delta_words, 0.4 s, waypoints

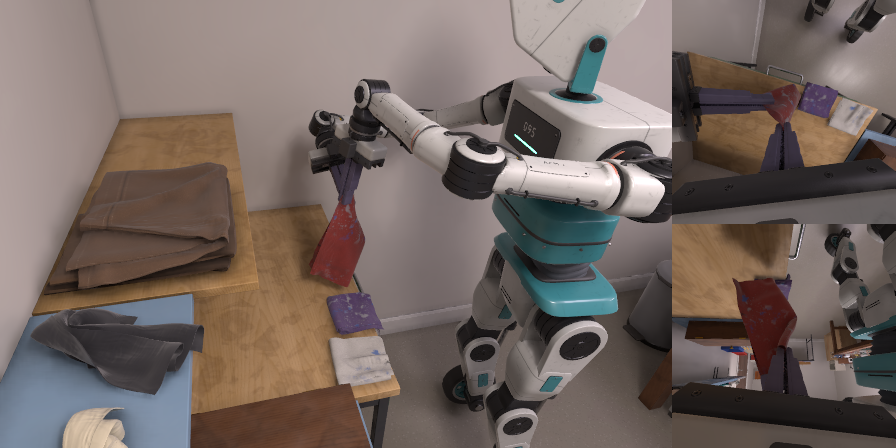R 50 567 961, 31 50 -81, 95 -14 27, 3. L 37 525 907, -18 98 3, 61 14 -78, 3. Base. Camera 1575, 1 55 83, 100 -3 0

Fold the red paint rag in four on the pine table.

R left 1 up 4 away 3 tipaway 3 tipleft 3 close 1 L right 2 up 2 away 1 tipaway 3 ccw 5 tipright 1 B500500500
